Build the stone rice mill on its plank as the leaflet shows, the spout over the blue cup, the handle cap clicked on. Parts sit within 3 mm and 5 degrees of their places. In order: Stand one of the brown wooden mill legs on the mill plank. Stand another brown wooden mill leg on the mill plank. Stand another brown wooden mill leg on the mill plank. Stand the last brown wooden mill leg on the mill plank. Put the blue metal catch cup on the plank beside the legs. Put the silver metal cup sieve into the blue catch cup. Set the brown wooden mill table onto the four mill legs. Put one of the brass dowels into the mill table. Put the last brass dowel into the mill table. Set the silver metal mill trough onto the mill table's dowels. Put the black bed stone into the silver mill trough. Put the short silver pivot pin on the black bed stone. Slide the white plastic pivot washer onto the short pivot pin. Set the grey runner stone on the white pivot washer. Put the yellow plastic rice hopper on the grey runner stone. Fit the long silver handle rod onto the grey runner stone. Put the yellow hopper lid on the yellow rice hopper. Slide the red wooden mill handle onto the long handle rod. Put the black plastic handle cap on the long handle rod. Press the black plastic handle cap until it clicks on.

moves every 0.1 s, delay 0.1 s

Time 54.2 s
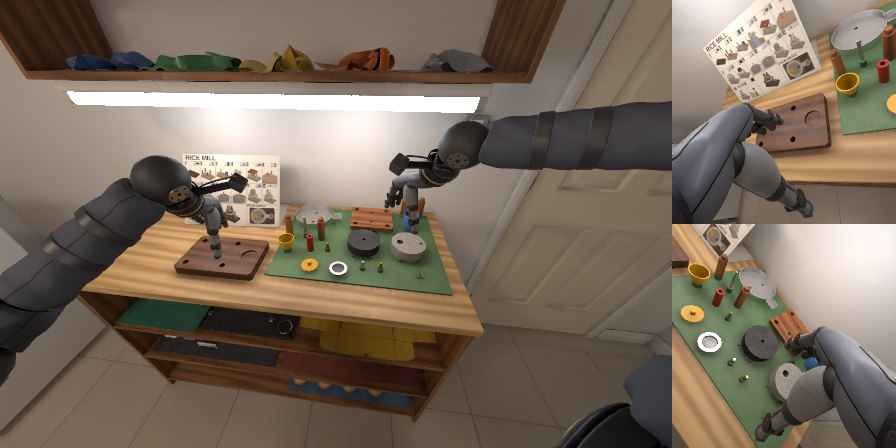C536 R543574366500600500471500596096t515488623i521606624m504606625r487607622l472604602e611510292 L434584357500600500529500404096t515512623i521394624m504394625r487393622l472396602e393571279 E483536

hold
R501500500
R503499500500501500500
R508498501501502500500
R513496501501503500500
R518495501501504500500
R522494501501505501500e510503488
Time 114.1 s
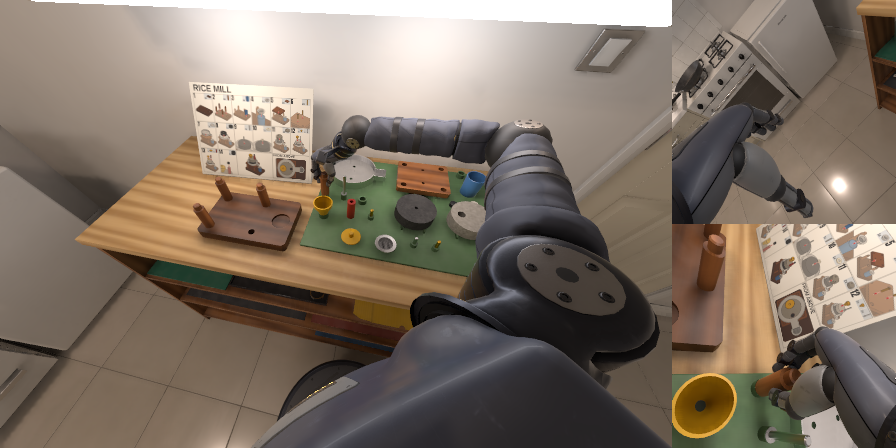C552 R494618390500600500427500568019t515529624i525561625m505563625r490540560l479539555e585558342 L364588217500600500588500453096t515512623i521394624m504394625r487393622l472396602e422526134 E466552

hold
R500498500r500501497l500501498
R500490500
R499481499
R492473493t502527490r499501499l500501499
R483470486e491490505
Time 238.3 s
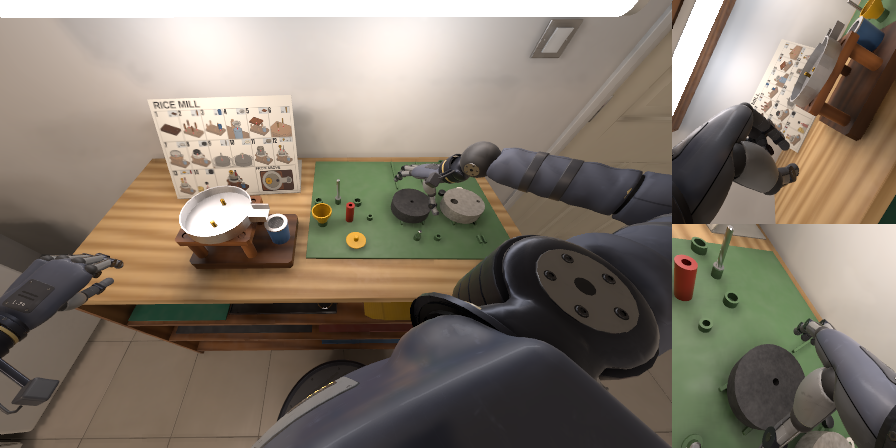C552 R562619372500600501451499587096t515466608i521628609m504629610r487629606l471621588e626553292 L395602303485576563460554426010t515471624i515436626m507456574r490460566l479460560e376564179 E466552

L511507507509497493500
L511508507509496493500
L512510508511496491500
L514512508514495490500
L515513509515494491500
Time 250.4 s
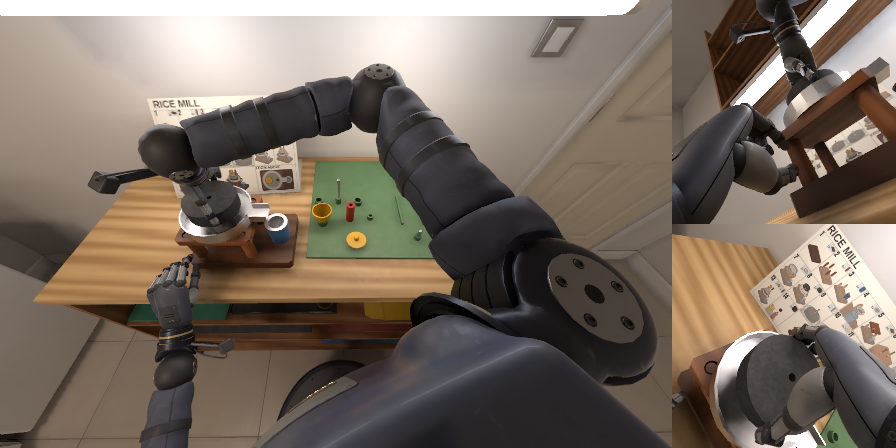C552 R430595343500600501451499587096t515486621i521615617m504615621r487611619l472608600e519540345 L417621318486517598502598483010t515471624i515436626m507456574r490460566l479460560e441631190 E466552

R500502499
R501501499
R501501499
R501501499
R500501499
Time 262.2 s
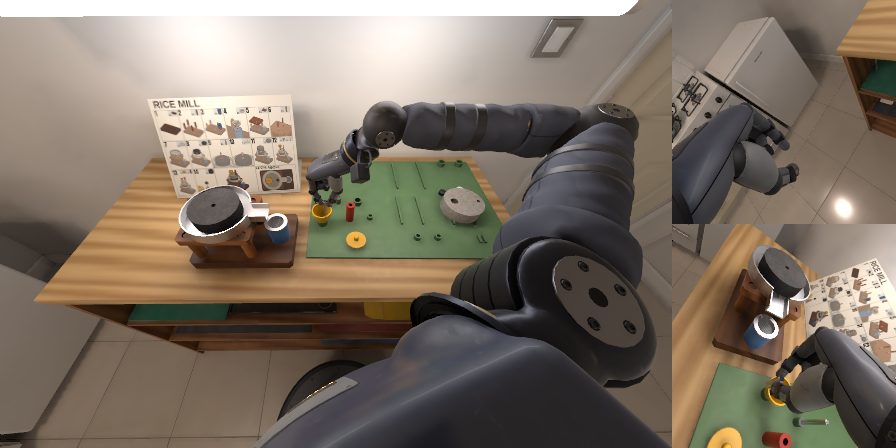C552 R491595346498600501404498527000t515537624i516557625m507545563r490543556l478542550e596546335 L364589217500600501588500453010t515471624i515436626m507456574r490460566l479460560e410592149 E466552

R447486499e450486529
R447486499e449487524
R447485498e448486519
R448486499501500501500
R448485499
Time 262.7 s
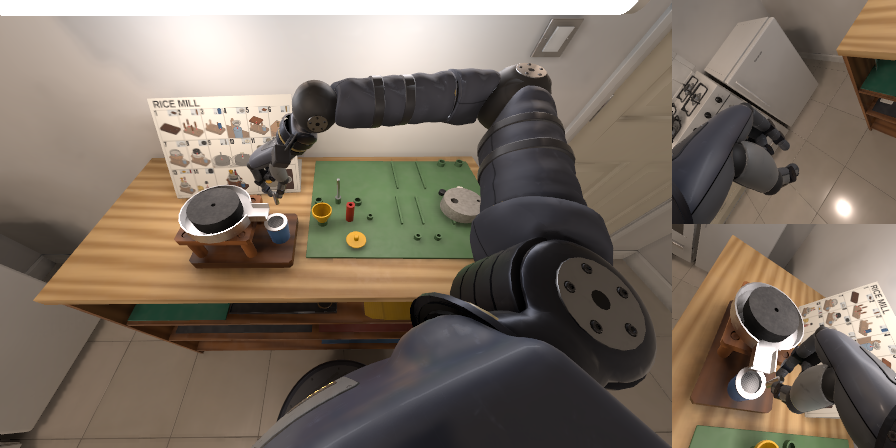C552 R460586346498600500404498527000t515537624i516557625m507545563r490543556l478542550e567538348 L364588217500600500588500453010t515471624i515436626m507456574r490460566l479460560e410592149 E466552

R448486499
R448487499
R449492499e450491500
R453498499501501502500
R467507499
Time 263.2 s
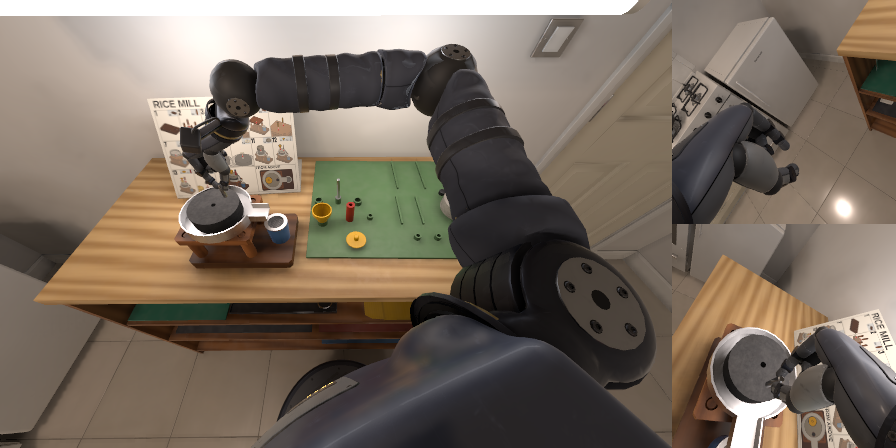C552 R435582345497600501404497527000t515537624i516557625m507545563r490543556l478542550e540534349 L364588217500600501588500453010t515471624i515436626m507456574r490460566l479460560e410592149 E466552

R482514500500500501500
R494511501
hold
hold
hold
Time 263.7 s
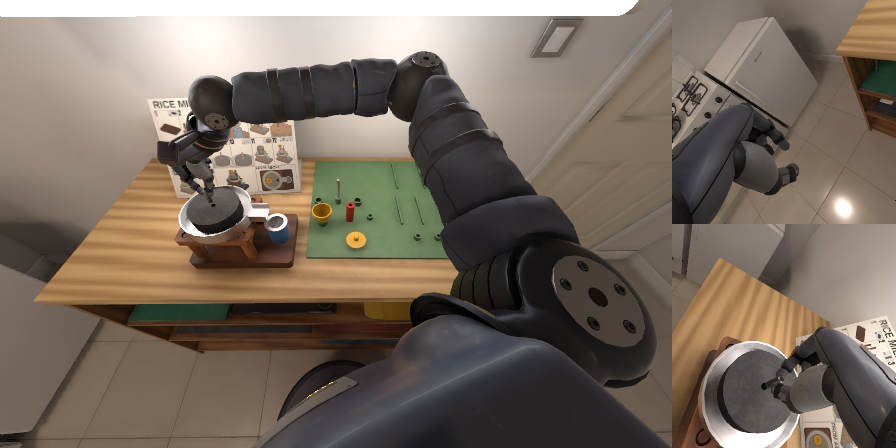C552 R430586345496600501404496527000t515537624i516557625m507545563r490543556l478542550e535536349 L364588217500600501588500453010t515471624i515436626m507456574r490460566l479460560e410592149 E466552

R500500500
hold
hold
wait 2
R500501499501500500500
R501503499
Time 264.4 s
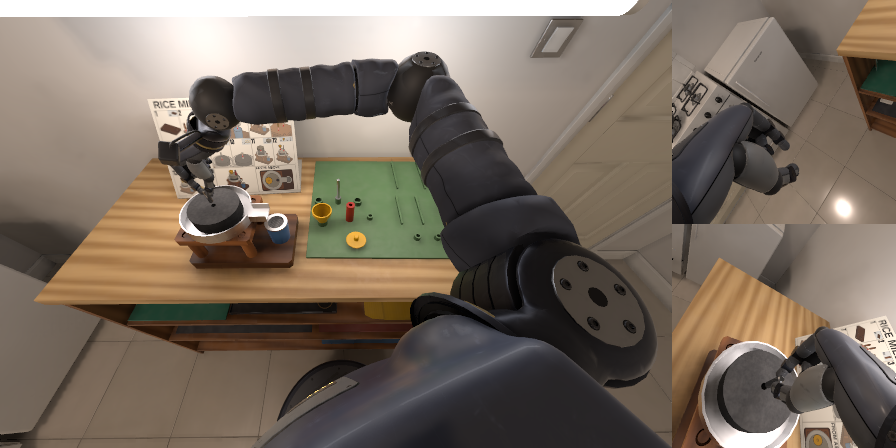C552 R430586345496600501404496527000t515537624i516557625m507545563r490543556l478542550e536536349 L364588217500600501588500453010t515471624i515436626m507456574r490460566l479460560e410592149 E466552

R501504498501500501500
R501504499501500501500
R500504500
R499505502
R499505502
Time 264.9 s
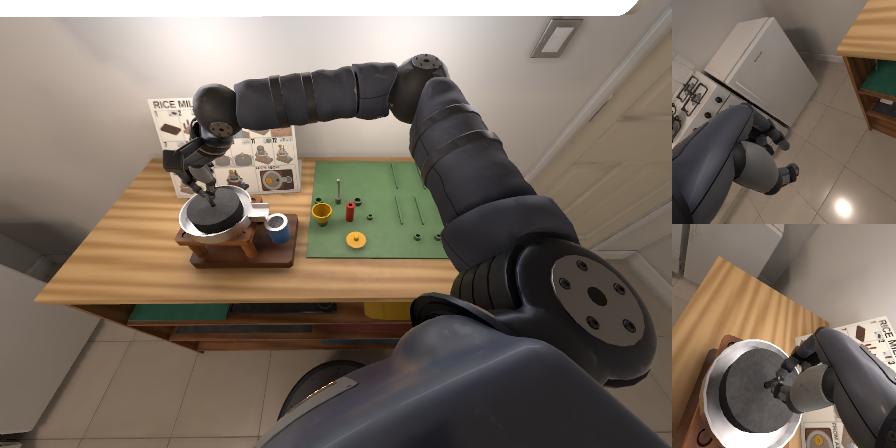C552 R430589345495600502404495527000t515537624i516557625m507545563r490543556l478542550e536537349 L364588217500600501588500453010t515471624i515436626m507456574r490460566l479460560e410592149 E466552

R500505500
R500505499
R501505499
R501504500
R500504501
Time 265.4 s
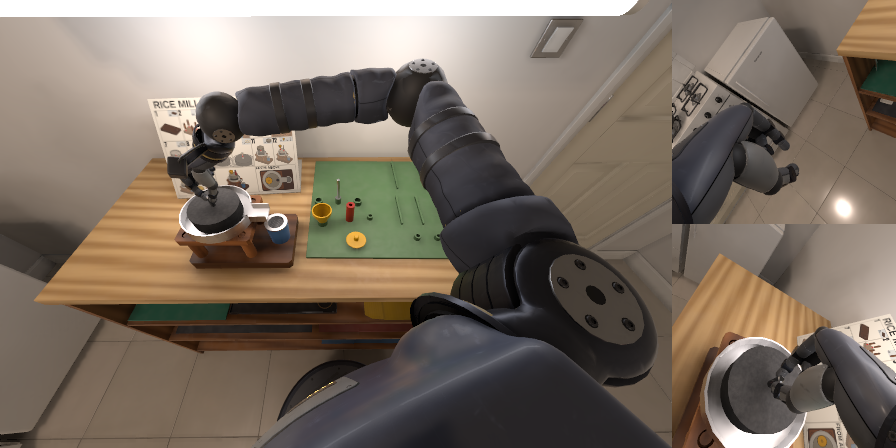C552 R430591345495600502404495527000t515537624i516557625m507545563r490543556l478542550e536539350 L364588217500600501588500453010t515471624i515436626m507456574r490460566l479460560e410592149 E466552

R500504501
R500504500
R501504500
R501504500
R500503500
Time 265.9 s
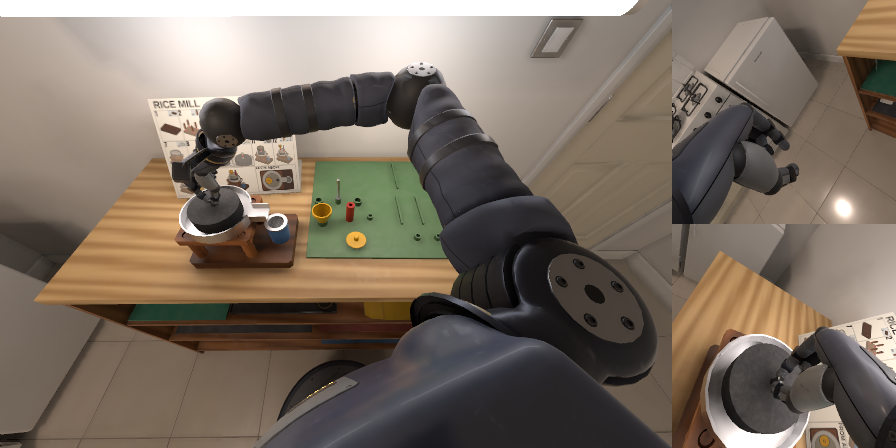C552 R430593345495600502404495527000t516537624i516557625m507545563r490543556l478542550e536540350 L364588217500600501588500453010t515471624i515436626m507456574r490460566l479460560e410592149 E466552

hold
hold
Rt502509497i502490496
Rt501504499i501496499
Rt500499500i500501500
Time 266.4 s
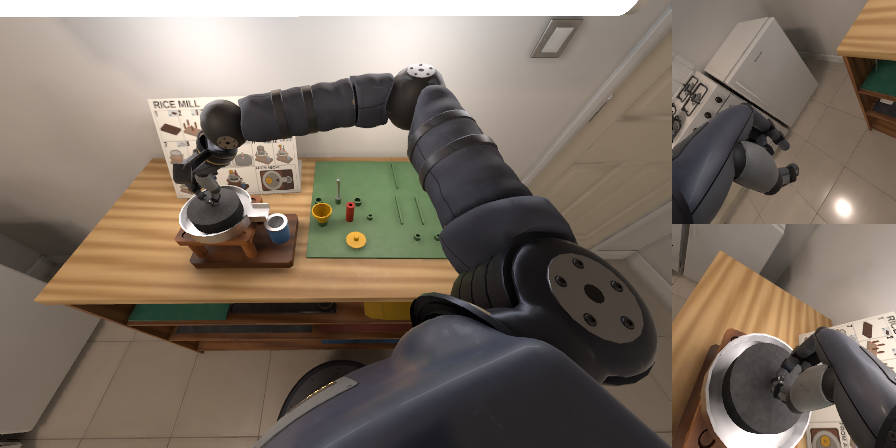C552 R430594345495600502404495527000t516537624i517557625m507545563r490543556l478542550e536540350 L364588217500600501588500453010t515471624i515436626m507456574r490460566l479460560e410592149 E466552

Rt500498500i499502500
Rt500497500i499503500
Rt500496500i499504500
Rt500495500i500506500m500498503r500498504l500499503
Rt500495500i500505500m500499503r500499503
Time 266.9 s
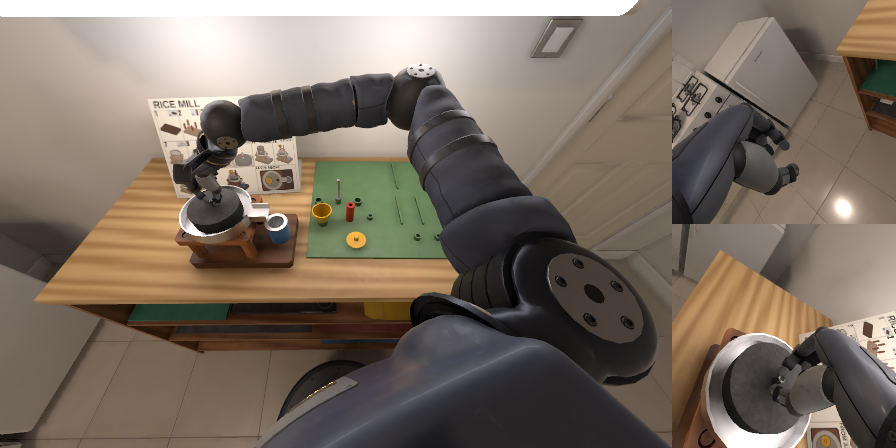C552 R430594345496600502404495527007t516532624i516562625m507545564r490543557l478542551e536540350 L364588217500600501588500453010t515471624i515436626m507456574r490460566l479460560e410592149 E466552

Ri499503500m500499507r500498506l501498506
Ri499501500l501499503
Rm500500503r500500504l501498503
R500495500m500500502r500500502l501499503
R500488500m500500502r500500502
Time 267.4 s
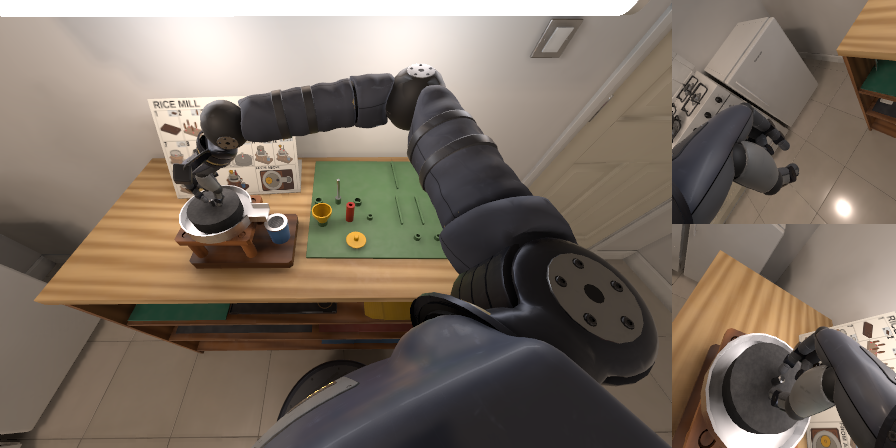C552 R430592345495600502404495527011t515529624i515565625m507543571r490541564l479539558e536540350 L364588217500600501588500453010t515471624i515436626m507456574r490460566l479460560e410592149 E466552

R501486500r500500502
R501488500m500500502r500500502l500500501e502492499
R500492500m499500502r500499501e501493499
Rr500499501
hold
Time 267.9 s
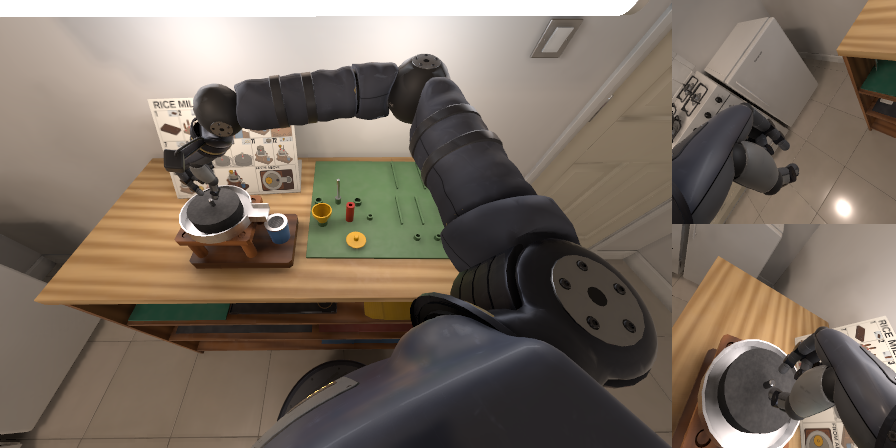C552 R430588345495600502404495527011t515529624i515565625m506543573r490540566l479539559e536537349 L364588217500600501588500453010t515471624i515436626m507456574r490460566l479460560e410592149 E466552

Rm500500501
hold
Rt499497501i499504501
Rt499486502i499516502
Rt499472502i499527501
Rt500467499i500533497
Rt501473497i501524496
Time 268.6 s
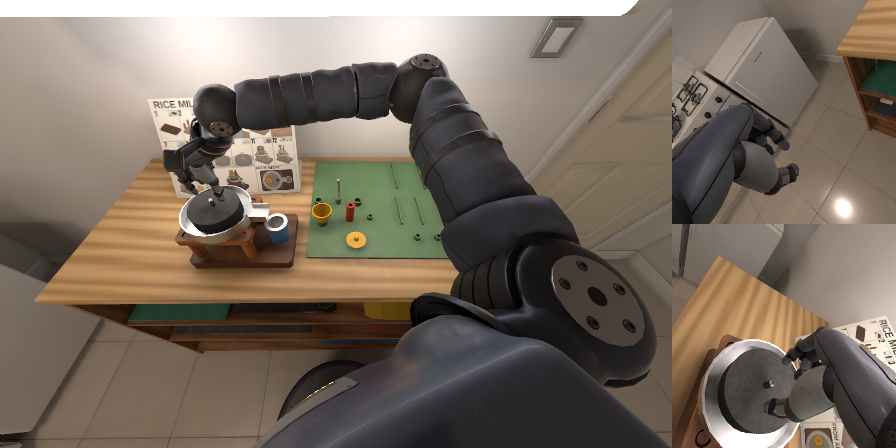C552 R430588345495600502404495527050t514503626i514593627m506543574r490540566l479539559e536537349 L364588217500600501588500453010t515471624i515436626m507456574r490460566l479460560e410592149 E466552

hold
hold
hold
hold
hold
R514502504501502500500t500508502i500491502
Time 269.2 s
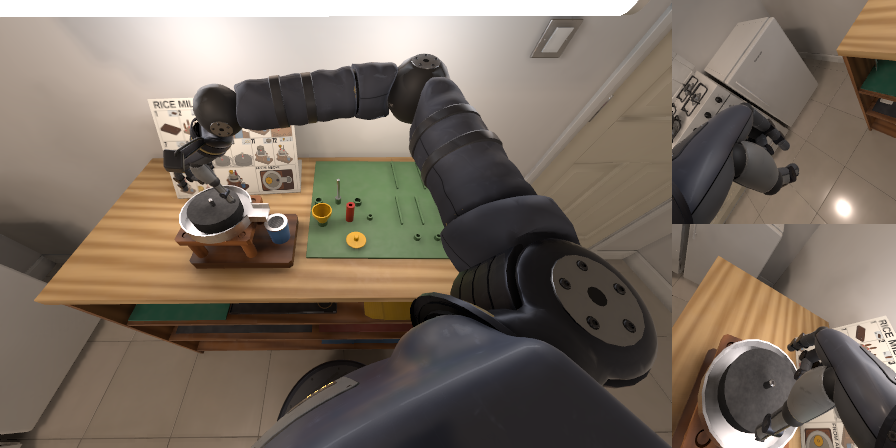C552 R430588345495600502404495527071t515488623i515605624m506543574r490540566l479539559e536537349 L364588217500600501588500453010t515471624i515436626m507456574r490460566l479460560e410592149 E466552

R529504508500503500500t500515501i500482498
R540505512500504500500t500515500i500484496
R546506514500505500500t500510496i500487488e542501500
R550507515499506499500t500509491i501488485
R551506515499506499500t500511484i501489489
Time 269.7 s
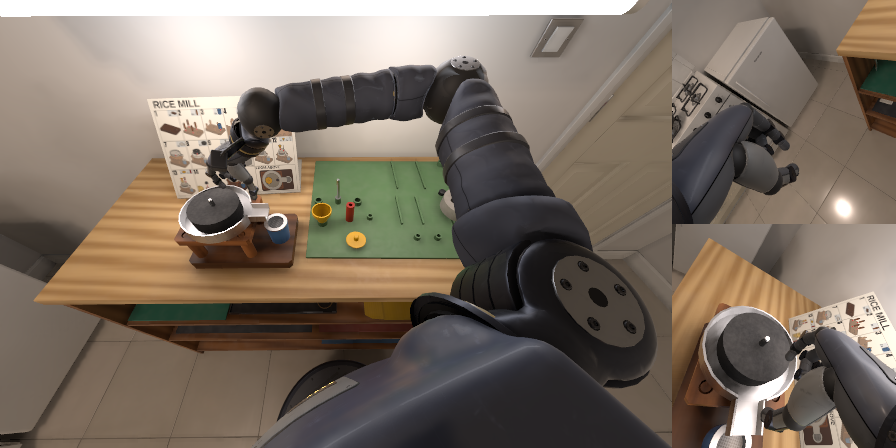C552 R454591352496600503407495536036t516509618i516578610m506543574r490540566l479539559e556538350 L364588217500600501588500453010t515471624i515436626m507456574r490460566l479460560e410592149 E466552

R552507515500507499500t501510486i501495495
R553508516500507499500t500510491i500498499
R554508516499506499500t500503497i500498500e551505484
R553507516499506499500t500504499
R552506516500506500500t500503499i501496498m500500499r500500499
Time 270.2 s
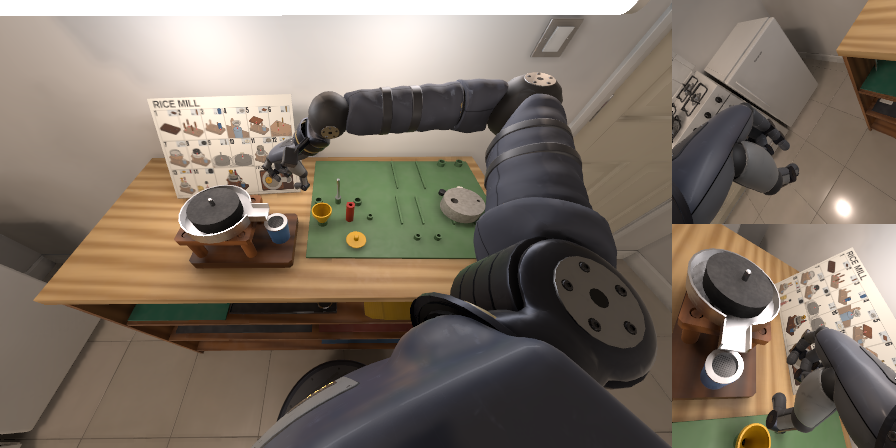C552 R479594360497600503411496546024t516519607i516573608m506543574r490540566l479539559e583542342 L364588217500600501588500453010t515471624i515436626m507456574r490460566l479460560e410592149 E466552

R553508515500506499500t500502500i500499500m500501500r499500500
R553508515499506499500t500502500i500496499m500500499r500500499
R553507516499507499500t501500500i500501500m500500501r500500501
R553507516500507499500i500501500
R553507516500506499500t500499500
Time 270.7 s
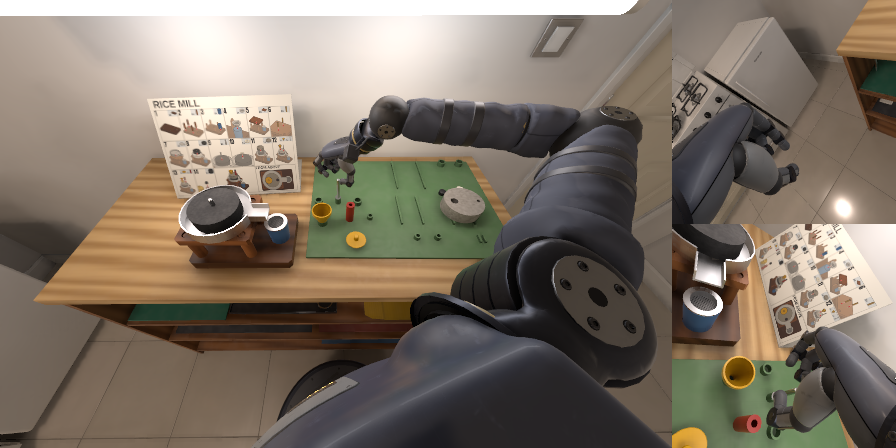C552 R508599368498600503417497556020t517522606i517571607m506543574r490540566l479539559e605549327 L364588217500600501588500453010t515471624i515436626m507456574r490460566l479460560e410592149 E466552

R552507516500506499500
R552507516499506500500
R553508516499507500500
R553508516500507499500
R553507516500506499500e514508473
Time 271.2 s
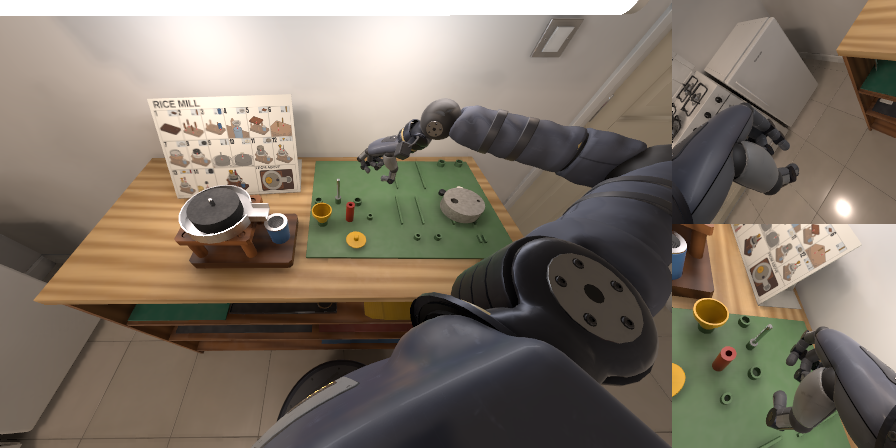C552 R539603377499600502425497567021t517521606i517572607m506543575r490540566l479539559e618553310 L364588217500600501588500453010t515471624i515436626m507456574r490460566l479460560e410592149 E466552

R553506516500506499500
R552507516500506500500
R553508516499507500500
R553507516499507499500
R553508516500506499500e504505489
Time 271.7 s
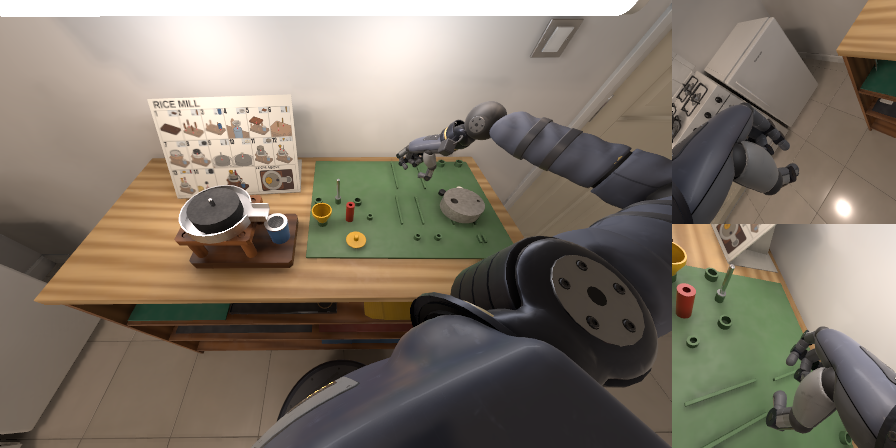C552 R565606385499600501433498574021t517521606i517572607m506543575r490540566l479539559e624555299 L364588217500600501588500453010t515471624i515436626m507456574r490460566l479460560e410592149 E466552

R552508516500506500500e503507491
R552509516500507500500e502504494
R552512515500507499500e501501497
R551515515500506499500e499503502
R549519515500506499500
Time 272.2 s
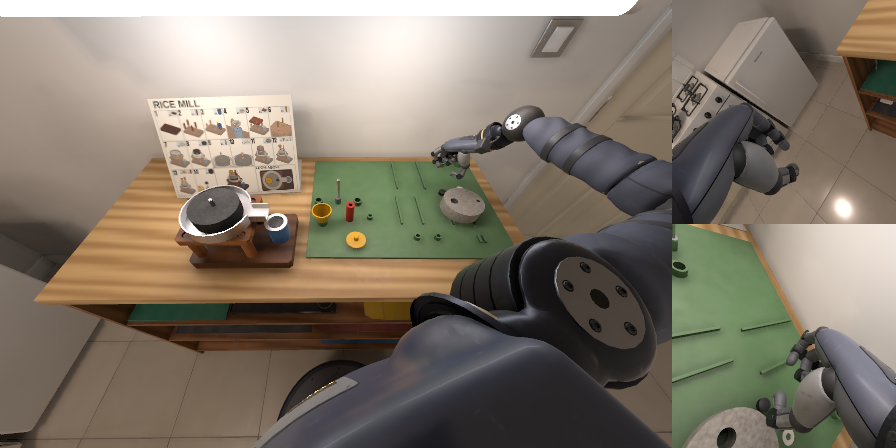C552 R595614394499600501443499582021t517521606i517572607m506543575r490540566l479539559e624558297 L364588217500600501588500453010t515471624i515436626m507456574r490460566l479460560e410592149 E466552

R547523515500506500500
R541531512500506500500
R531535510500505499500
R519533506500504499500
R509525503
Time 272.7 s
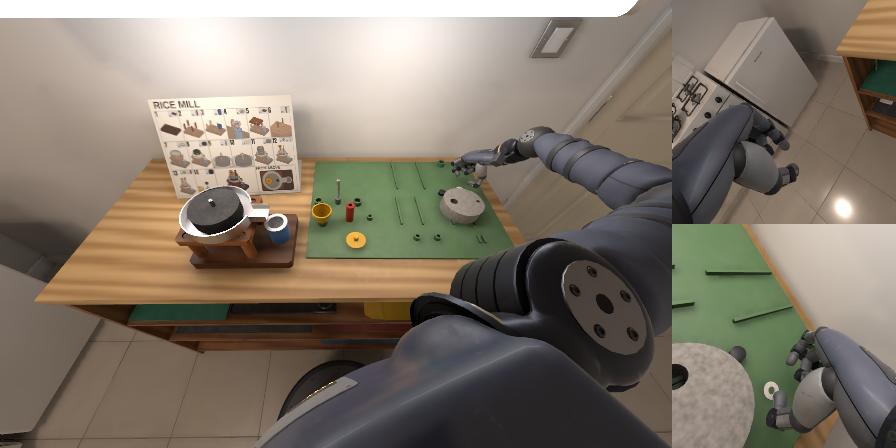C552 R612629399499600500450499587021t516521606i517572607m506543575r490540566l479539559e621558303 L364588217500600501588500453010t515471624i515436626m507456574r490460566l479460560e410592149 E466552

R503514501
hold
hold
hold
R500506499499501500500
R500512498
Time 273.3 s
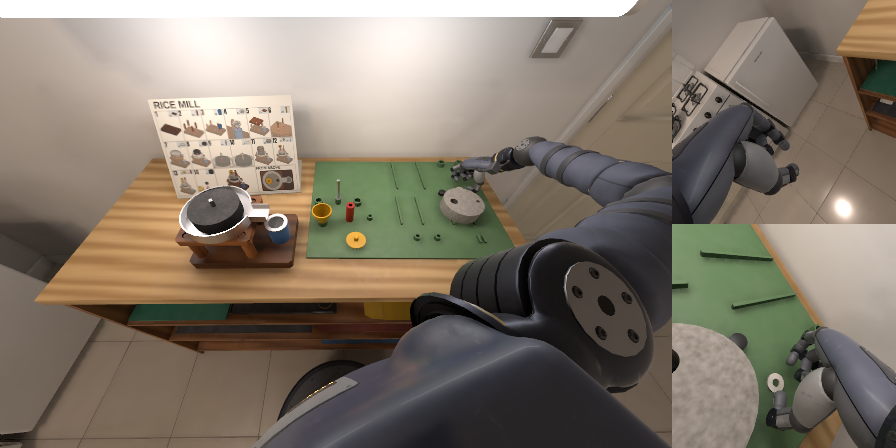C552 R613633399500600500451500587021t516521606i517572607m506543575r490540566l479539559e621558305 L364589217500600501588500453010t515471624i515436626m507456574r490460566l479460560e410592149 E466552

R500511499
R500507500
R500505500
R500504500
hold
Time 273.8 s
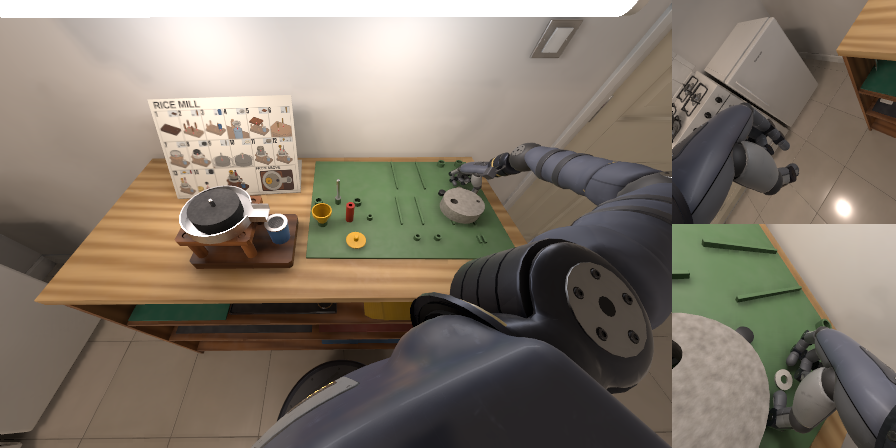C552 R613637398500600500451500587021t516521606i517572607m506543575r490540566l479539559e620558307 L364589217500600501588500453010t515471624i515436626m507456574r490460566l479460560e410592149 E466552

R500501500
hold
Ri500501501
Rt500504500i500497501
Rt501512500i501489501
Ri501488500
Rt501508500i502489500
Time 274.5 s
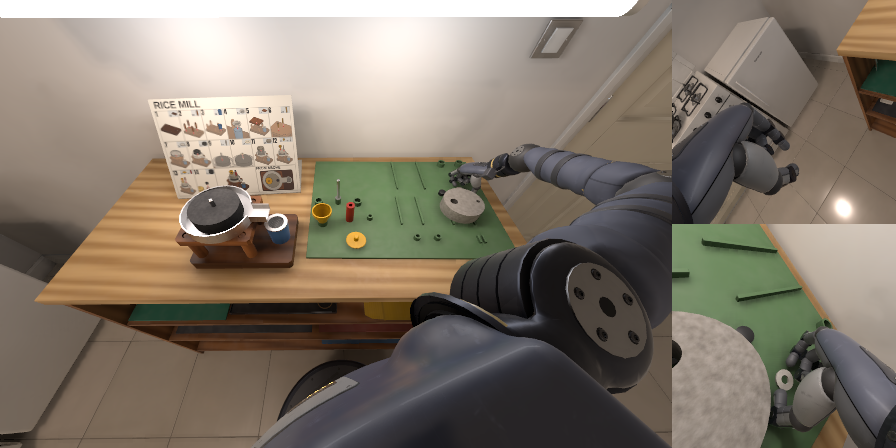C552 R613637399500600500451500587011t517529607i517566608m506543575r490540566l479539559e620558307 L364589217500600501588500453010t515471624i515436626m507456574r490460566l479460560e410592149 E466552

Rt500501500i500499499
Rt500497498i501497497m500500498r500500498l500501499
Rt500498498i501496497m500500497r500500497l501500497
Rt500500498i501494498m500500497r500500497l501500497
Rt500503499i500496500m500500497r500500497l501500497
